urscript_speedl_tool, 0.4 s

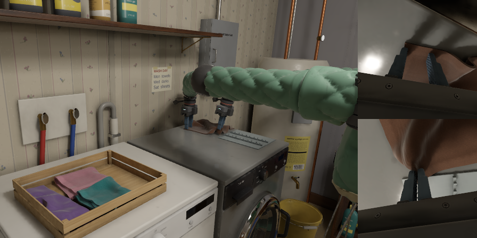R 236 403 1372, -17 99 1, 63 10 77, 4. L 71 432 1471, 0 100 0, 52 0 85, 36. Base. Camera 449, 1 26 97, 100 -4 0

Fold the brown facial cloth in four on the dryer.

speedl(in_tool([0.000, 0.000, 0.000, 0.00, 0.00, 0.00]), a=5) # right
rq_move(244) # right
speedl(in_tool([-0.001, 0.000, 0.009, 0.00, 0.00, 0.00]), a=5) # left
rq_move(181) # left
set_base([0.000, 0.000, 0.000])
